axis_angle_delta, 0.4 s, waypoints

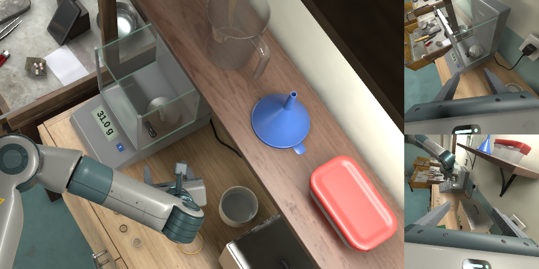R 604 -38 401, 45 81 -37, 89 -43 14, 128. L 645 474 253, 26 62 -74, 93 -37 1, 75. Camera 340 70 1720, 27 27 -92, 84 -53 9

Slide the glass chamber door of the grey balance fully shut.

done
